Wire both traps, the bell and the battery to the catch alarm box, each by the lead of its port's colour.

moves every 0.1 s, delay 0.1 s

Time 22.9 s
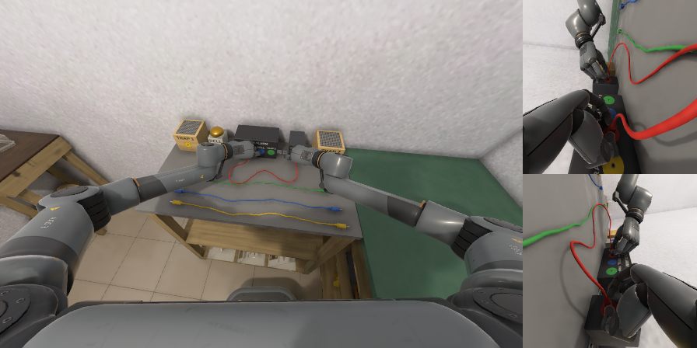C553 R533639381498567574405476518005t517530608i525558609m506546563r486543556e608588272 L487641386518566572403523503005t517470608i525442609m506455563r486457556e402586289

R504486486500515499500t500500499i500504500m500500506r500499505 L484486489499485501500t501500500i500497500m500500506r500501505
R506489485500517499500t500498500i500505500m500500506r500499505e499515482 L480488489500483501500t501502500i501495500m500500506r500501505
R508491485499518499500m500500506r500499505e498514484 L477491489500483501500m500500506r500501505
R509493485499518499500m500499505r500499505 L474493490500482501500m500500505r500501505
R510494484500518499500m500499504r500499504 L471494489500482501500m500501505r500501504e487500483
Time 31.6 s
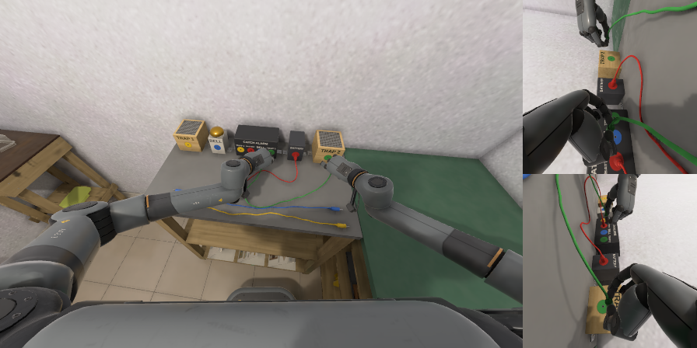C553 R568635363522566572417473550000t515534607i525557610m506545563r486543557e620583244 L500636372493566575407522472000t515466607i525443610m506455563r486457556e405594285

R503501513499482498500 L518502509501518498500
R502501513500483498500 L511502509500517498500
R500501508500489499500 L504500506500510499500
L500500502500504500500t507480489i498521484
Rt507520489i499480484r500500499 L499499500500501500500t507484492i499517487m500499498r500500499
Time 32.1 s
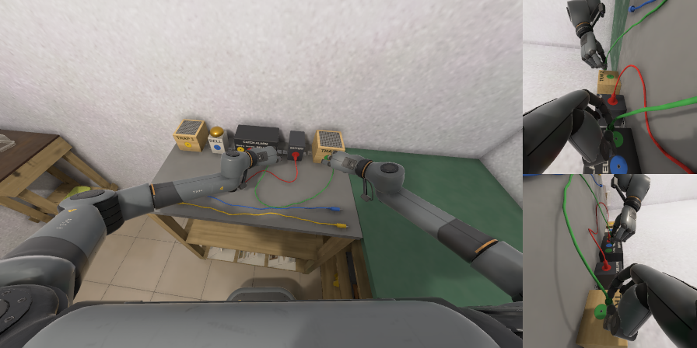C553 R568635369505565575406477526000t515534607i525557610m506545563r486543557e617588247 L508637375513565574403523497000t515466607i525443610m506455563r486457556e408590290

Rt506516492i499483487m500501498r500500498 Lt506489495i499513491
Rt506511495i499487490 Lm500500499
R500500500i499487491m500500499r500500499 Lm500500501
Rt504511495m500500501r500500501
hold
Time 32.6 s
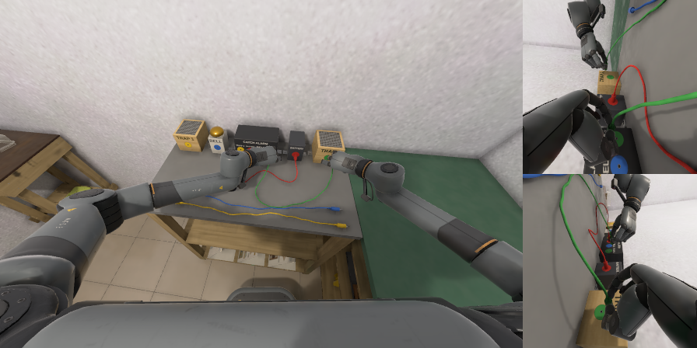C553 R568635369505566575406477526001t517533608i525557609m506545562r486543555e618588247 L508637376514565574403523498001t518467608i525443609m506455562r486457555e408590290

hold
R499508503500499500500 L501505501499502500500
R498515506499497500500 L503511503498504500500
R498515507499497500500 L503512506498504500500
R499510507499498500500 L503508506498503500500
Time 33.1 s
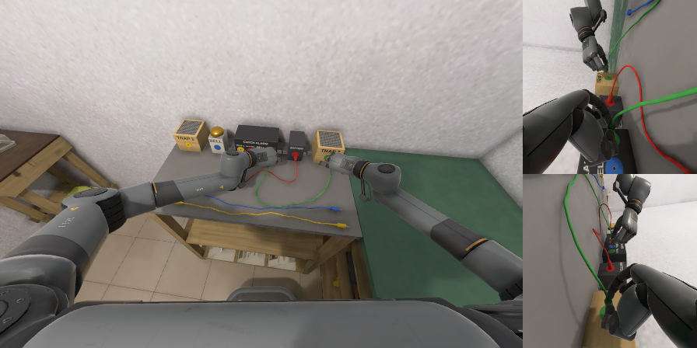C553 R567639370503566575406477524002t517533608i525557609m506546563r486543556e616590249 L509640376517567573403523501001t518467608i525443609m506454563r486457555e409590291

R499505506 L502503506498502500500
R500500506 L501500505
R501500505 L500500505
R501499506 L501500506
R501500506 L501500506
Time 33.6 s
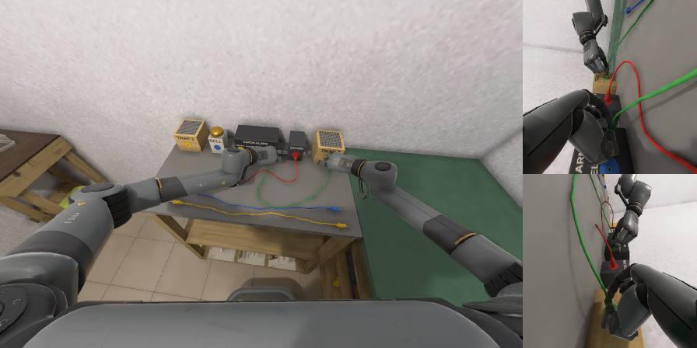C553 R567641374502567574405477523002t517533608i525557609m506546563r486543556e614592253 L509642380518568571403523503002t518467608i525443609m506454563r486457555e412589294

R501500505 L500500505
R501500504t503513495i499487491
Rt503515493i499485489 L501500503t502486493i499514490m500501501r500500501
Rt504518491i499483487 Li499514491
Rt504520490i499481485 L500500502
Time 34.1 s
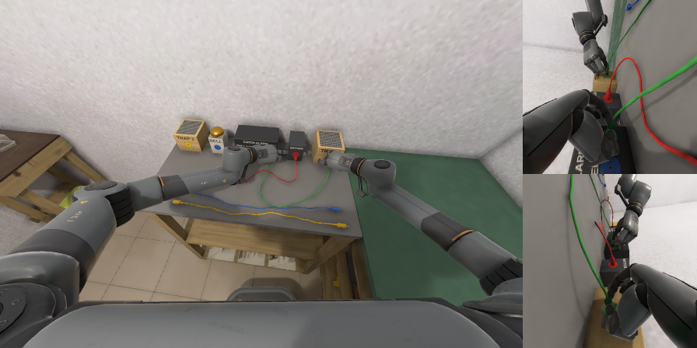C553 R568641376502567574405478523002t517533608i525557609m506546563r486543556e613592255 L510642382518568571403523503001t519467608i525443609m506455563r486457556e413588295

Rt505522488i499479483 Lt502483492i499516489
Rt505524486i498477481 Lt503480489i499519486
R500500504 L501500503502500500500t503477487i498521484
R501500506499501500500 L500501505t504475486i498523482
R501500507 L500501507
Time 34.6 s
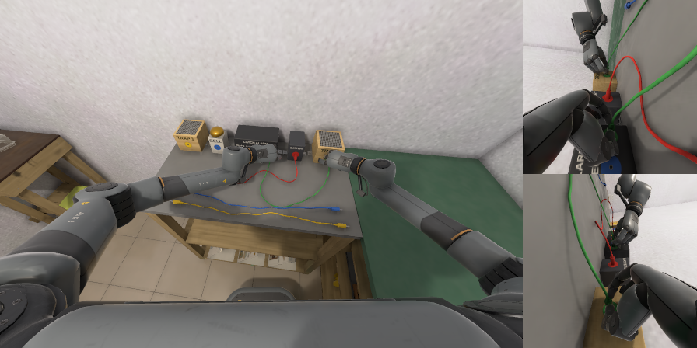C553 R568641376502567574405478523002t517533608i525557609m506546563r486543556e613592255 L510642382518567572403523503001t517467608i525443609m506455563r486457556e414589295

R502501509 L500501508501500500500
R503501510 L500501509t506475485
R503501510 L500501510
R502501509 L500501510
R502500508 L500500509
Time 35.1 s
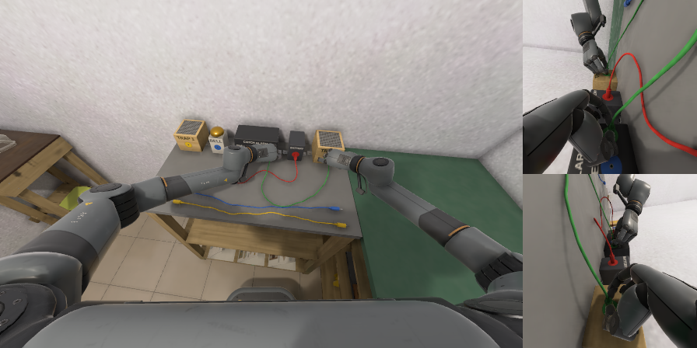C552 R568642378502567574405478523002t517533608i525557609m506546563r486543556e613592258 L510642384519567572403523504001t517467608i525443609m506455563r486457556e415590295

hold
hold
R501500504t503513494i499487492 L500500504t503486493i499512492
R500500501t500501500i500499500 L500500500t499500500i500501500
R500500500t500499500i500501500 Lt500501500i500499500
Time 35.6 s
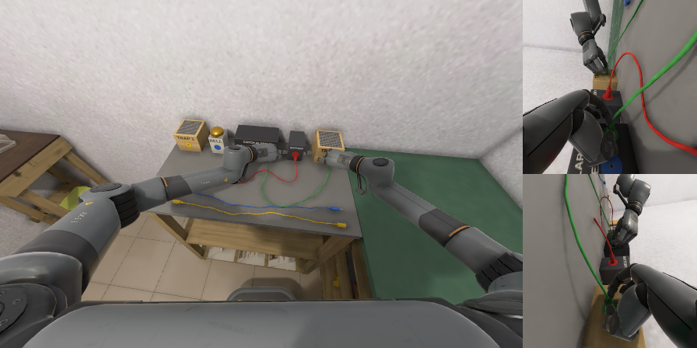C553 R568641378502567574405478523002t517533608i525557609m506546563r486543556e613592257 L510642384518566572403523503001t517467608i525443609m506455563r486457556e415590295

R500499500t500498500i500502500 L499498499t500502500i500498500
R499491495500502501500t500497500i500503500 L496491495500498500500t500502500i500497500
R498483489500506502500t500497500i500503500 L491484490500495500500t500503500i500497500
R498482484500511503500t500497500i500505500m500499504r500498504 L484483486500489500500i500495500m500501504r500502504
R498485482501516504500t501500500i500503500m500500506r500499505 L477486484499484501500t500500499i500497500m500501507r500503506
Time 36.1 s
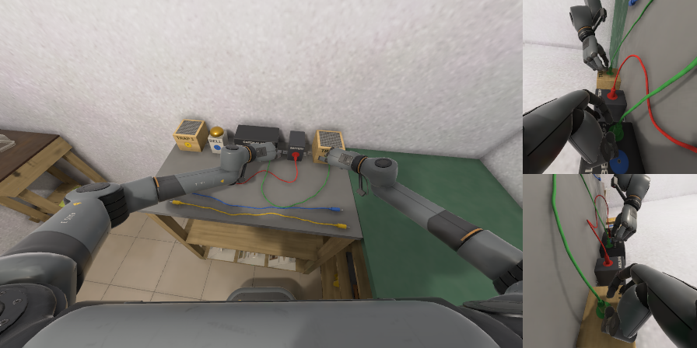C553 R567637374506568574408476530007t516529608i525560609m506545563r486543556e615589253 L507637380514566573403523498006t517470608i525440609m506455564r486457556e411588293

R498488480501518504500t501498500i501505500m500500506r500499505 L472488483499482501500t501503500i501495500m500501507r500503507
R498491479502518505500i500503500m500500506r500499506 L467491483500481501500i500497500m500500506r500501506e478499483
R497493478502518505500m500499505e506490486 L462494483500480501500t500502500m500500505r500500504
R497494476502518504500m500499504r500499504e505492488 L459495481500481501500
R498496475503518503500m500499503e502498488 L456497480499481501500r500500501
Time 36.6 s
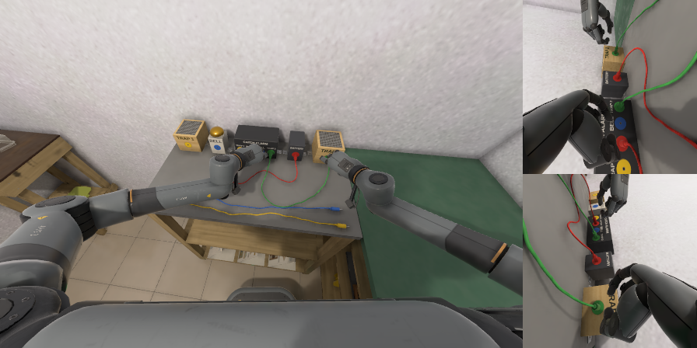C553 R567631363524567570425467558011t517527608i526565609m506544572r487541565e621581245 L488632371487567573409522464011t517473608i526435609m506457574r487460565e398587284

R498499473503519502500r500499502 L453499480499481502500r500500501
R497500473502519501500 L453500481500482502500
R497502473500519500500 L453502481500482502500
R497503474499519498500 L453504482500481501500e484496478
R497505474498519497500 L453505482500481501500
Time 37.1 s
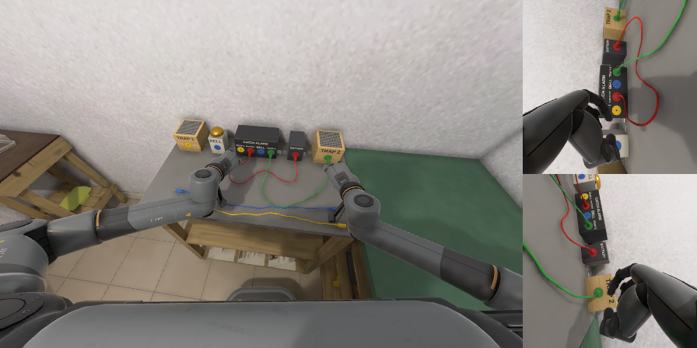C553 R567630349543566561449462577011t517527608i526565609m506544575r487540567e620585239 L464631361464567565425520437011t517473608i526435609m506457575r487460566e387586271

R497505475497519497500 L453506483499481502500
R497506476495518496500 L453508483499481502500
R497508479494518496500 L456510483499481501500
R497509481494518496500 L458510485500481501500e495499487
R497510483493518496500 L461511486500480502500e497501491
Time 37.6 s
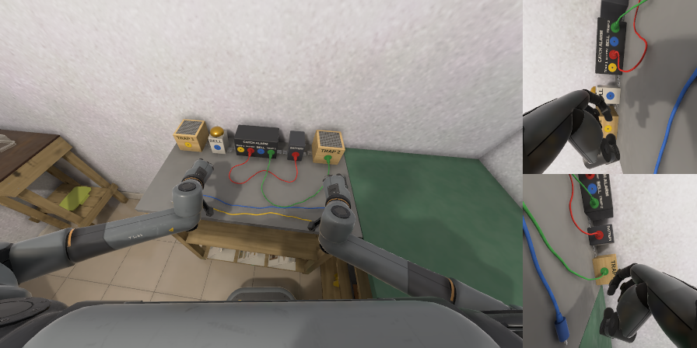C553 R566634334566567535480471593011t517527608i526565609m506544575r487540567e611599238 L436635350441567545455519413011t517473608i526435609m506457575r487460567e381584259

R498510485493518497500 L466512488499480502500e501505495
R498511487494518498500 L473512490499481501500
R498512489495519498500 L478513492499481501500
R499513493496519498500e467524506 L485513495499481502500
R499512496497517499500e464523500 L491513497499482501500
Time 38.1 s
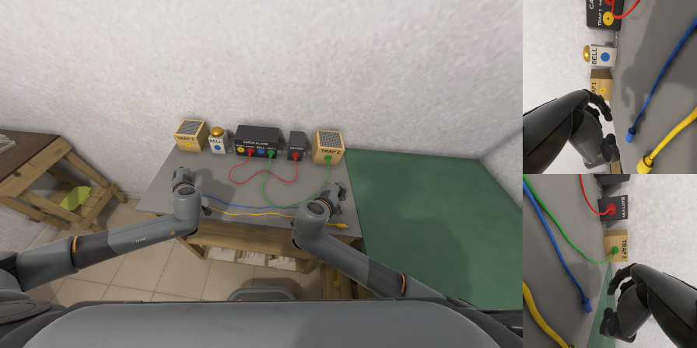C553 R565640325575566503513481597011t517527608i526565609m506544575r487540567e596613241 L419642344428566520489517402011t517473608i526435609m506457575r487460567e382588257

R499508498498511500500e475515498 L496508498500489501500
R500503499e491505499
hold
L501499500500500500500
R500501500 L501501501
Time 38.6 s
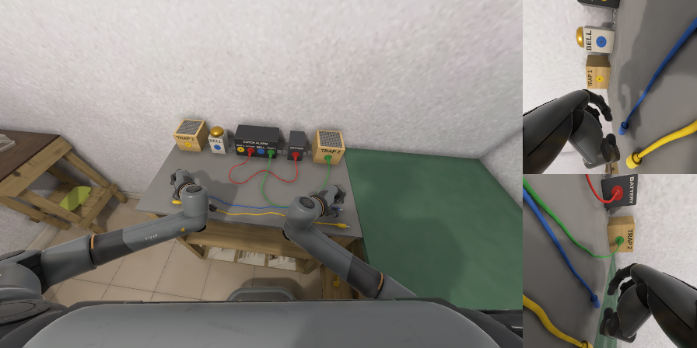C553 R565642324575566491525484595011t517527608i526565609m506544575r487540567e586619241 L417644342425565510502517401011t517473608i526435609m506457575r487460567e386593259

R500507501500499500500e496502494 L500506502499502500500
R500514501500498500500e492504489 L500512502499504500500
R499515500e493503491 L500513500500503500500
R499512499e497501495 L500511499
R500509500e499500498 L500508500
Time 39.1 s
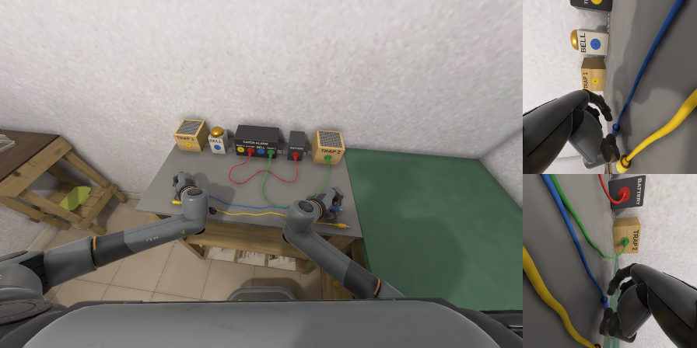C553 R565648325575566493524484596011t517527608i526565609m506544575r487540567e584620238 L418649343425566512498516401011t517473608i526435609m506457575r487460567e386594258

R501506500e500500499 L500506501
R501503500
hold
hold
hold
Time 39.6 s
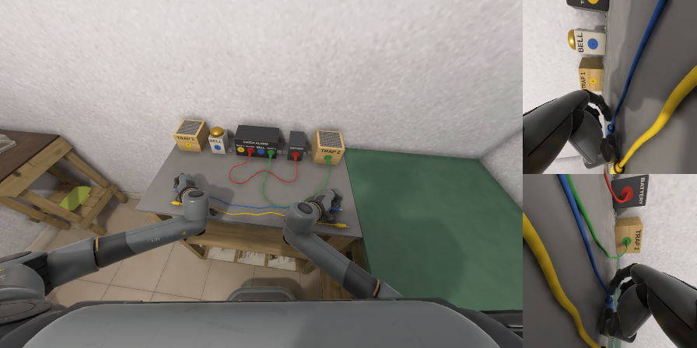C553 R565650325575566493524483596011t517527608i526565609m506544575r487540567e583621238 L418651343426566512498516401011t517473608i526435609m506457575r487460567e387595259

R500502500t500505500i500495501 Lt500495500i499505500
hold
Ri500495500
R500502499i499494500 L500501499i499505500
Rt500501500 Li499505500
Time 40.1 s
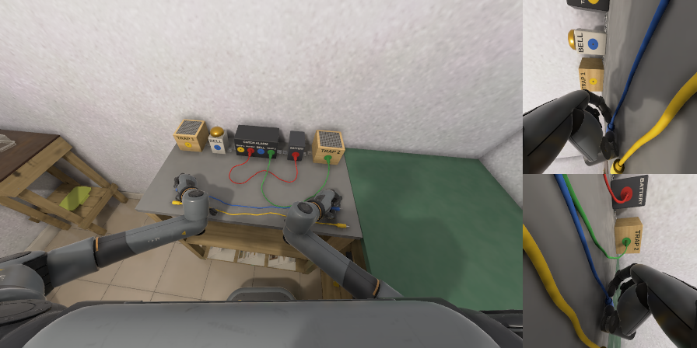C553 R565649325575566493524483596005t517531608i525562609m506544575r487540567e583621238 L418651343426566512498516401004t517468608i525439609m506457575r487460567e387595258

Rt500501500i500495500 Lt500499500i499505500
Rt500503500i500494500 Lt500502500i500501500
Rt500501499i500497499 Lt501497498i500504498m500500499r500500499
Rt501505497i500494496m500500498r500500498 Lt502491495i500508495m500500497r500500497
Rt502510494i499490493m500500497r500500497 Lt502488494i499510494
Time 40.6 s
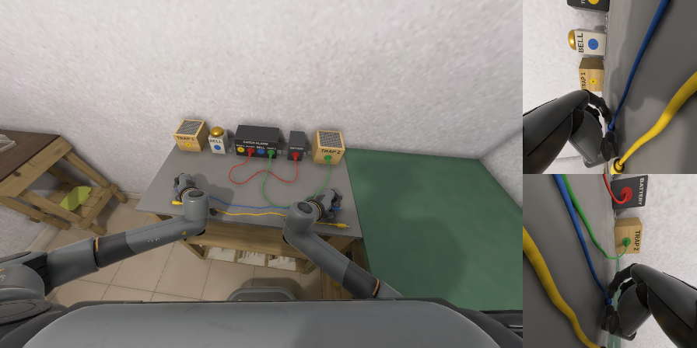C553 R565649325575566493524483596002t517532608i525558610m506544574r487540567e583621238 L418651343426566512498516401002t517468607i525442609m506457574r487460566e387595258

Rt502511494i499489493m500500497 Lm500500497r500500497
Rt502511495i499488493m500500497r500500497 Lt502489496i499511494m500500497r500500497
Ri499488494m500500497r500500497 Lm500500497r500500497
Rm500500497r500500497 Li499512494m500500497r500500497
Rm500500497r500500497 Lm500500497r500500497
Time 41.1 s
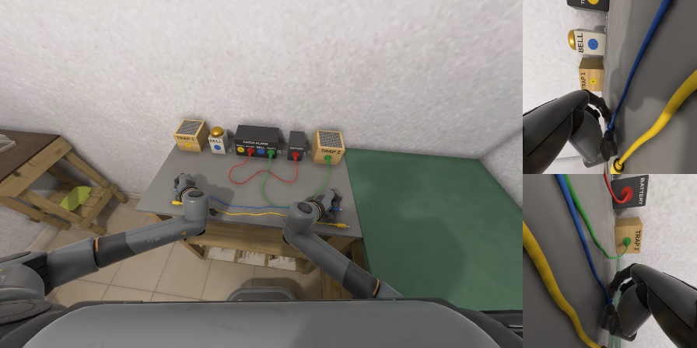C553 R565650325575566493524483596001t517533607i525558609m506544570r487540562e583621238 L418651343426566512498516401001t516467607i525442609m506457569r487460561e387595258

hold
Ri499488493m500500497r500501497 L499501500i499512493m500500497r500499498
hold
R500501499499499500500t503513494i499486491m500500497 L499500500500501500500t503486494i499514491m500499498r500499499
R498494500499496500500t504521489i498480486m500501498r500501499 L500493501500503500500t505479489i499520485r500499499
R496487502500493500500t504522488i498478484 L501485502500506500500t505478487i498521483m500499499r500499499
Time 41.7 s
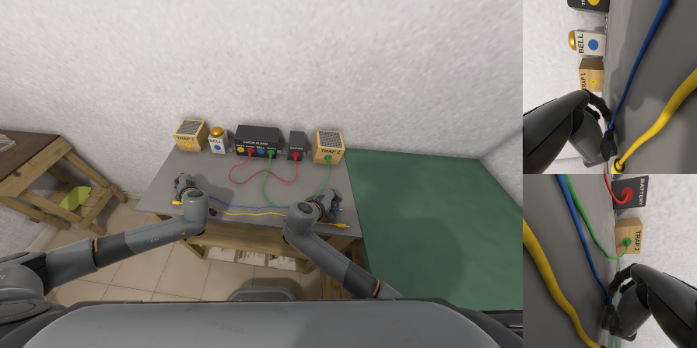C553 R565649325575566494522484596001t517533607i525557609m506544565r487541558e583620238 L418650343426566513497516401001t516466607i525443609m506456565r487459558e386594258

R491483506500489500500t504520490i499480487m500501499r500501499 L503481504500511499500t505480490i499520486m500499499r500499499
R486483510500485500500t505515493i499484489m500501498r500501498 L505482506500516499500t505485493i499517489m500499498r500499498
R481485513500483500500t504510496i499488492 L506485509501517499500t504489495i499513492
R477487516500482500500m500500499r500501499 L507486512501517499500t504488495i499514491r500499499
R474489519500482500500 L509488514501517499500i499513492e490479500
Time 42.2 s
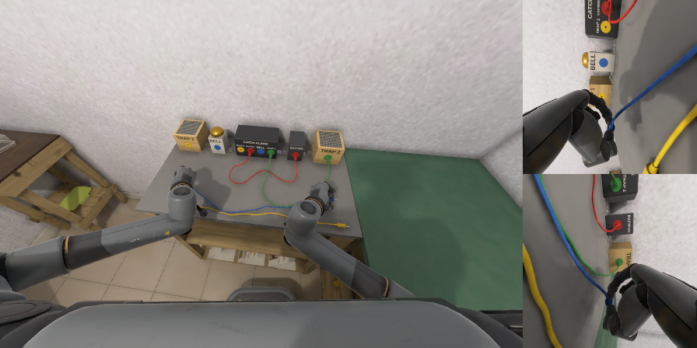C553 R557641330574566513497484599001t516534607i525557610m506545562r486543556e588618239 L420641347432566532473517405001t516466607i525443610m506455562r486457555e380585256

R471491522500482500500 L510490516501518499500t503489495m500500501r500500501
R469493524500483501500t504512495i499487491m500500501 L511492517501518499500t504486494i499515490
R467494525500483501500r500500501e499496522 L511493517501517499500t504484492i499517488
R464495526500482501500t505514493i499484489e499496524 L512494519500517499500t505481490i499519486
R464496526500482501500t505516492i499482487 L512495520500518499500t505479489i498520484
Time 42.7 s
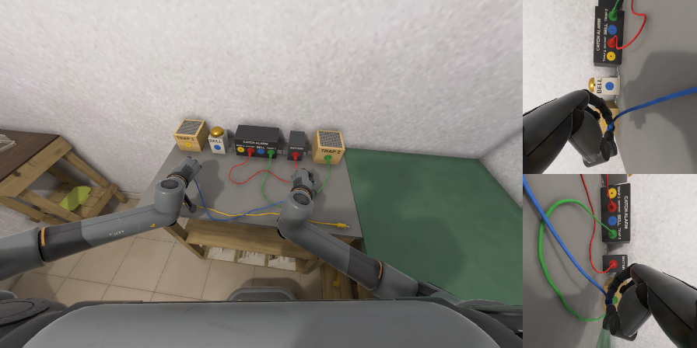C553 R540636344566565537465484592001t516534607i525557610m506545563r486543556e588617249 L427636357447567553443519420001t516466607i525443610m506454563r486457556e376576256

R464497527500482501500t505519490i498480485 L512497520501518499500t505482490i499519486
R464498528500482501500t505521488i498479483 L512497520501518499500t505479489i498521484
R465499527500482501500t506523486i498477481 L513498520501517499500t506477487i498522482
R466500527500482501500 L513498520501517499500t506476486i498523481
R468501526500482501500t507523487 L512500519501518499500
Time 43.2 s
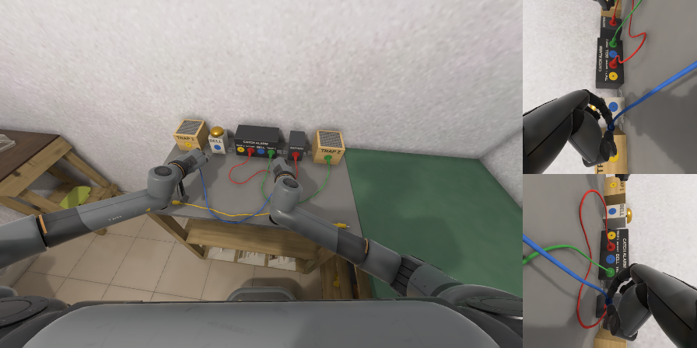C553 R519634359550565557436484575001t515534607i525557610m506545563r486543557e585615262 L435635369468566568420520443001t515466607i525443610m506454563r486457556e377574259

R470502525500482501500e498489524 L511500519501518499500
R472502524500482501500 L510502518500518498500
R476502522500483501500 L509502516500517499500
R481502520500482501500 L508502514500517499500
R485502518500482501500 L507501513501518499500
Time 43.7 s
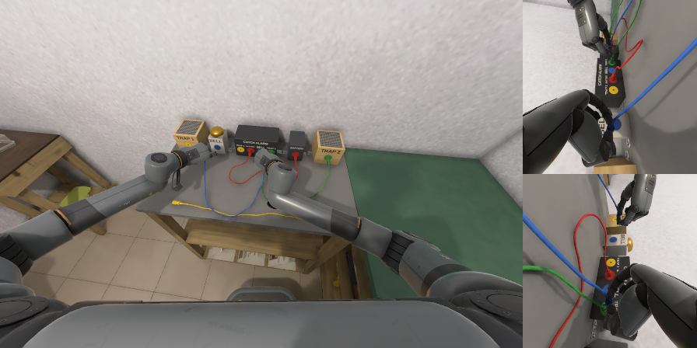C553 R502635372529565570415484550001t515534607i525557610m506545563r486543557e583610274 L441636379493566575406521473001t514466607i525443610m506454563r486457556e382583262

R490502514499482501500 L505501512501518499500
R494502511499483501500 L503501510500516499500
R499501507500490501500 L502500505500510499500t508478488i499522482
Rt507521488i498478482 Lt508480490i499521484
R500499499t506517491i498481485m500500499r500500499 Lt507485493i499517488m500500499r500500499
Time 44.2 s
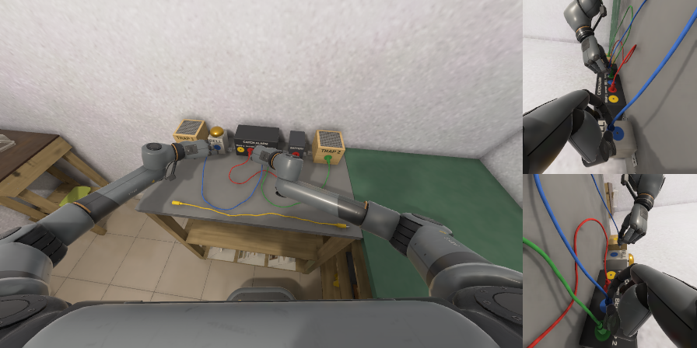C553 R498636378509566575405483526001t515534607i525557610m506545563r486543557e586602281 L444637383514566574403523498001t515466607i525443610m506454563r486457556e388589268

Rt506513494i499485489r500501498 Lt505489495i499513490
Rt505510496i499487491 Lt504489495i499513491
Rr500500501
Rm500500501r500500501
hold
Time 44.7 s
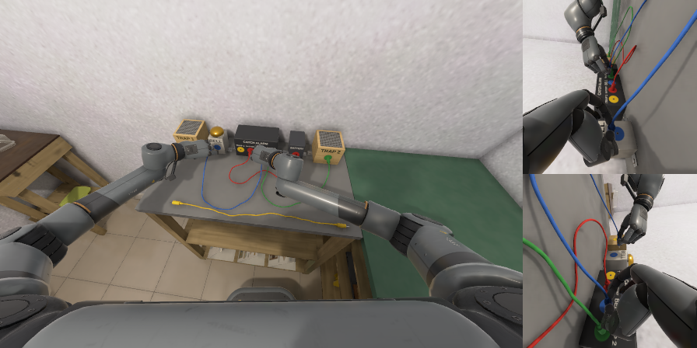C553 R498636378509566575405483526002t518533608i525557610m506545562r486543556e587602282 L444637383514566574403523498001t517467608i525443610m506454562r486457555e388589269

hold
hold
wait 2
R495504502499498500500 L506508502500501500500
R490508504498496500500 L511515505501503500500
R491508506498495501500 L510514507501503500500
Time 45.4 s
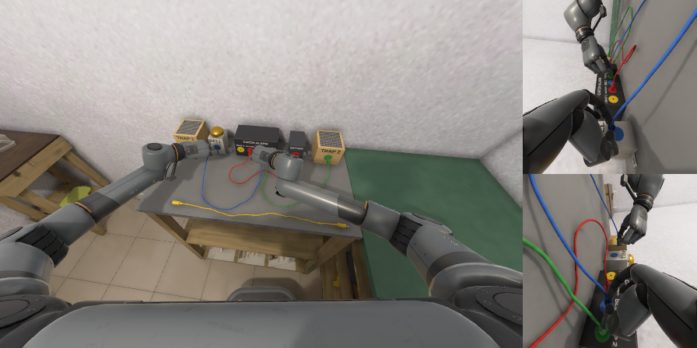C553 R497637378508566575405484525002t518533608i525557610m506545563r486544556e586602283 L445638384514566574403523498001t517467608i525443609m506455562r486457555e389590270

R494506506498496501500 L507510507500502500500
R498503506499498500500 L505505506
R500500505 L502501505
R501499505 L501499505
R501500506 L500500506
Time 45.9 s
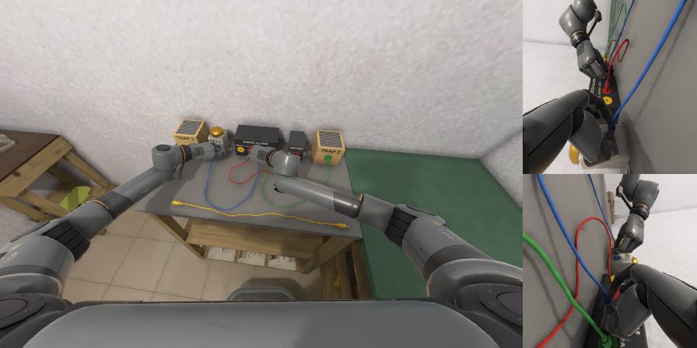C553 R494640381504568574403484520002t518533608i525557610m506545563r486544556e584600286 L448643387517565574403523502001t517467608i525443609m506455562r486457555e394593274

R501500506 L501500506
R501500506 L501500505
Rt501513494i499487491r500499500 L501499504
Rt502515493i499485490 Lt503486494i499515490m500500501r500500501
Rt502518491i499483488 Lt503483492i499517488
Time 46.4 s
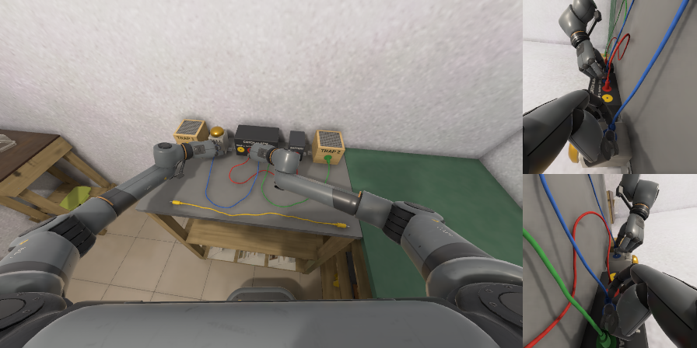C553 R494640384504568573403484520002t519533608i525557609m506545563r486543556e583599288 L449642390517565574403523502002t518467608i525443609m506455562r486457555e396593276

Rt503520489i499481486 Lt503481490i498519486
Rt503522488i498479484 L500500501t504479488i499520484
R500500503t503524486i498478482 Lt504475486i498523481
R501500505502500500500 L501501504t504477487i498522483
R501501507 L501501506499500500500t504481490i499518486
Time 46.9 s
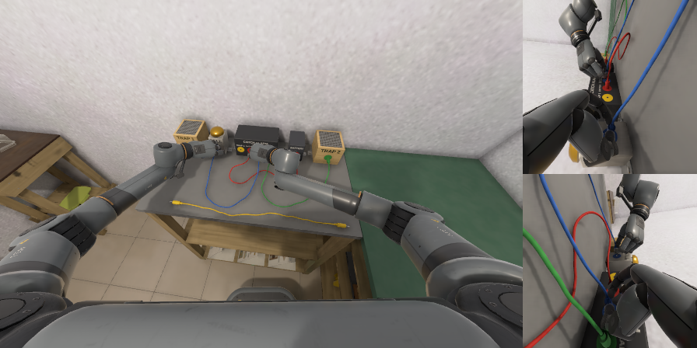C553 R494640384504568573403484520002t518533608i525557609m506545563r486543556e583599288 L449642390517565574403523502001t517467608i525443609m506454563r486457556e396593276

R501502508502500500500t504524486 L501500507t505479489i498520484
R502501509 L500500508t506477487i498522483
R503501510 L500501509t506475486i498522482
R503501511 L500502510
R503501512 L500502510
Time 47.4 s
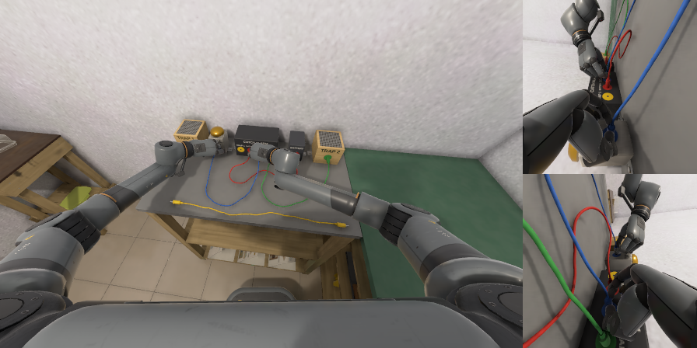C552 R494640387504566575403483520001t516533608i525557609m506545563r486543556e582600289 L449643393517566573403523502001t516467608i525444609m506454563r486457556e397593280

R503501512 L500501509
R503501512t505525485i499478485
hold
hold
hold
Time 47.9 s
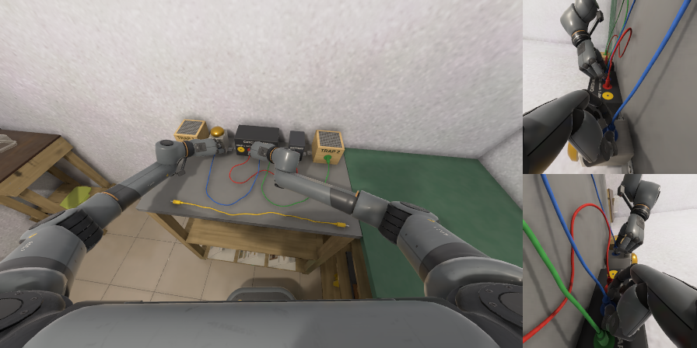C552 R495639388504566575403483520001t516533608i525556609m506545563r486543556e581599290 L449643393517566573403523502001t516467608i525444609m506454563r486457556e398593280

hold
R501502503t505519489i499483489 L500501509
R500501501t501507497i499494497
Rt500499500i500501500 Lt505475485i498522484
R500502500t500498500i500502500
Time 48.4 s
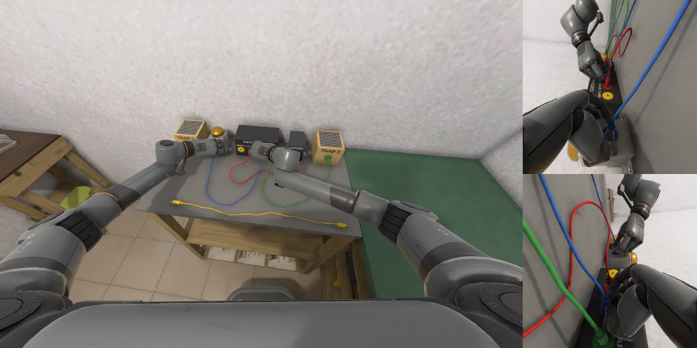C552 R495639388504565575403483520001t516533609i525555609m506545563r486543556e582599289 L449643393517566573403523502001t516467608i525443609m506454563r486457556e398593280

R499503496498501500500t500497500i500503500
R499504492497503500500t500497500i500503500
R499505490496505500500t500497500i500503500m500500501
R499504491497504500500t501500500i500503500m500499505r500498505
R500503496498502500500t501501499m500498507r500499505
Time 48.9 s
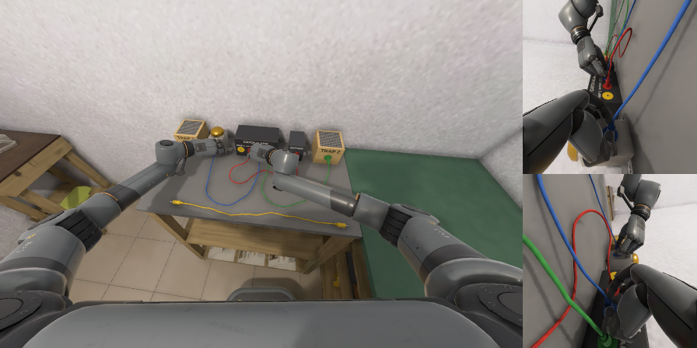C552 R494640384507568573404484525006t515529609i525559609m506545563r486543556e582601288 L449643393517566573403523502001t516467608i525443609m506454563r486457556e398593280

Rt501502499m500498507r500500506
Rm500500506r500499506
Rt501504500i500497500m500501505r500499506
Rt501505500i500495500
Ri500495500m500500502
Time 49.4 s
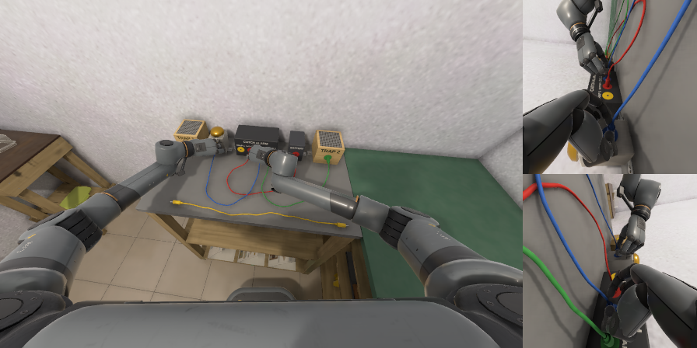C552 R494640382509569572405484527004t517531608i525560609m506544573r487540565e582601287 L449643393517566573403523502001t516467608i525443609m506454563r486457556e398593280

Rt500504500i499495500
Rt500503500i499495500
Rt500503500i500495500
Rt500500499i500498499
Rt501504498i500495497m500500498r500500498
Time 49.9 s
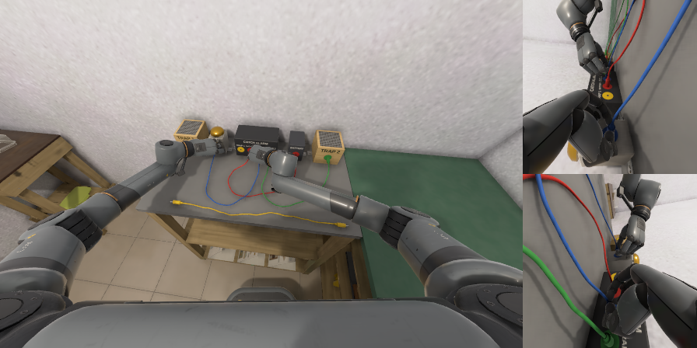C552 R494640382509569572405484527000t517536608i525554610m506544575r487540567e582601287 L449643393517566573403523502001t516467608i525443609m506454563r486457556e398593280

Rt501506497i500494496m500500497r500500497
R501503505t501507497i499493496m500500497
R501503507m500500497r500500497
R502502509m500500497r500500497
R503503511m500500497r500500497
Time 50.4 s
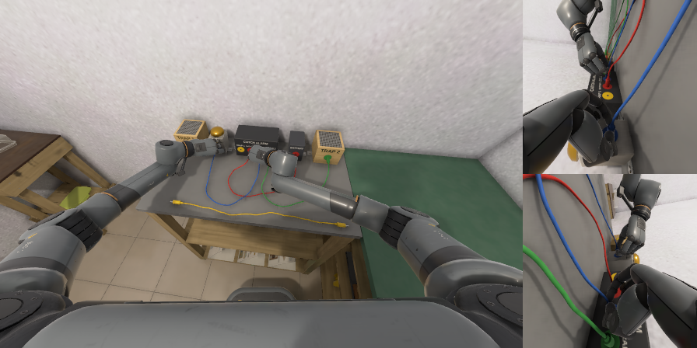C552 R494641383508569572405484526000t517536608i524553610m506544572r487541564e582601287 L449643393517566573403523502001t516467608i525444609m506454563r486457556e398593280

R504503513
R504503514m500500497r500500497
R504502515
R503502513
R504503513m500500497r500501498
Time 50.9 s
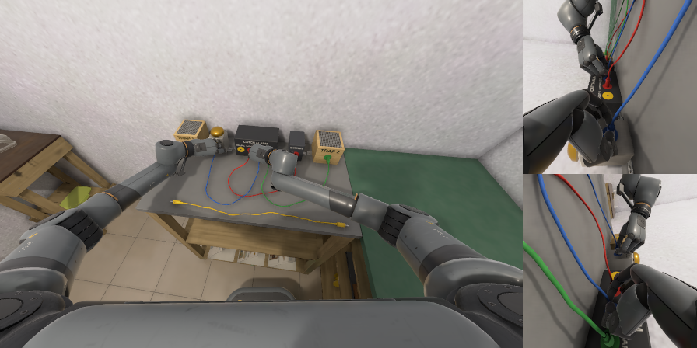C552 R494641385508569572405484526000t518536606i525554610m506544567r487541559e581601289 L449643394517566573403523502001t516467608i525444609m506454563r486457556e398593281

hold
R503503513500501500500
R502502513m500501498r500501499
hold
hold
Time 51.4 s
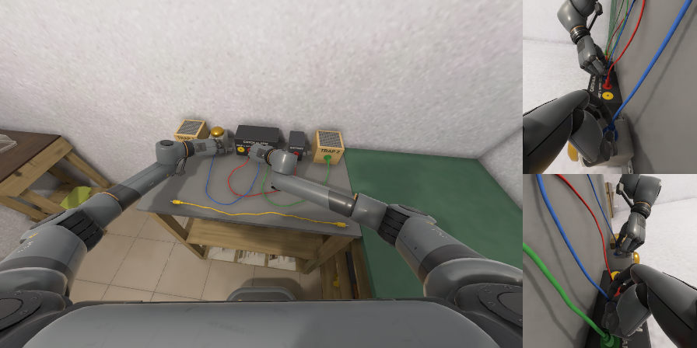C552 R494641385509569572405484527000t518535606i524554610m506544564r487542557e581601289 L449643394517566573403523502001t516467608i525444609m506454563r486457556e398593281

R501501507t500507499i500494496m500500501 L500501505t502487494i499512493
R501500502t499502501i500499498m500499505r500499504 L500501501t500501500i500501500
R501500501t499498501i501505498m500500506r500497507 Li500499500
Rt499495502i501507499m500499508r500499506 L500500501t500502500i500498500
R500496501i501507500m500499507r500500506 L500496500t500502500i500497500
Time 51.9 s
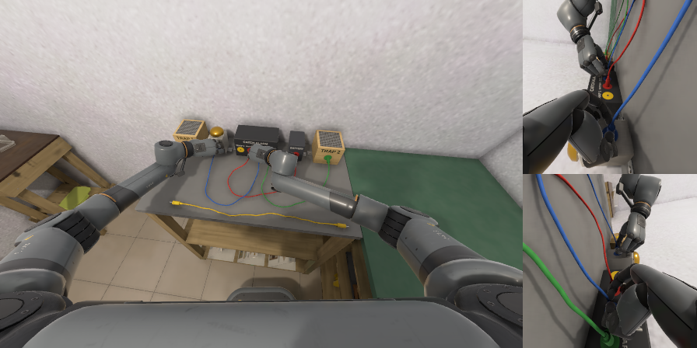C553 R494640383509569572405484527000t518536606i525556608m506544568r487540562e581601286 L449642392517566573403523501003t516468608i525443609m506454563r486457556e397593278

R500492500501500501500t498494502i500504501m500500505r500500504 L500492499t500503500i500497500
R499487498502500502500t499497500i500501500 L500487497500499500500t501504500i501494500m500501504r500502504
R500486496502500502500t500499500 L500485496500498500500t501501500m500500506r500503506
R500490496502500502500t500501500m500500501 L500490496i500497500m500500506r500502507
Lm500500506r500501506
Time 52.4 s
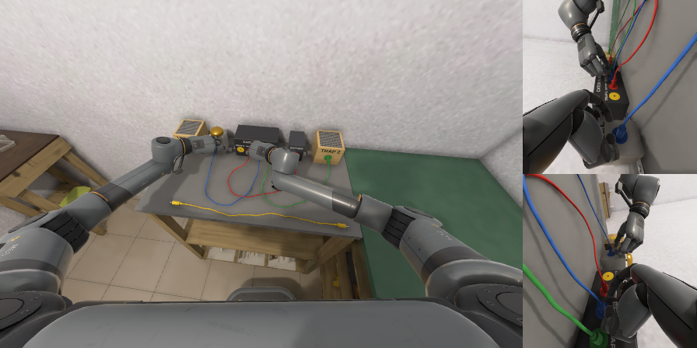C553 R494635382507568573406481527006t517530608i525561609m506544574r487540567e583601286 L449637391515566574403523500009t517472608i525436609m506455568r487459561e394590277

Lm500501505r500500504
R500500501 L500500501m500501504r500500503
R500499500500501500500t500497500i500503500 L500499500500499500500t500502500i500498500
R503496496500507499500t500496500i500504500e497504497 L499496497500492500500
R506494492500515499500t500496500e493511492 L497494494500485499500m500500501
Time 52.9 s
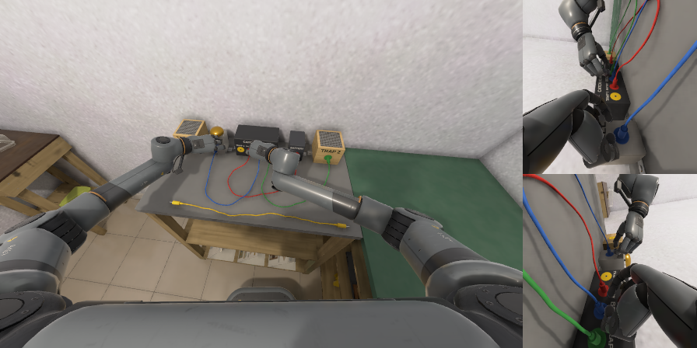C553 R494635382507567574406480527005t517531608i525562609m506544575r487540567e583601285 L449637390515566574403523499009t517471608i526436609m506456574r487460566e393590276

R512493486500518499500e493515487 L496493490500483497500
R517493481500518499500 L494494486500483496500
R523495476500519499500 L492495482500483496500
R527496472500519499500 L491497478500483495500
R530497468500518499500 L489497476501483495500
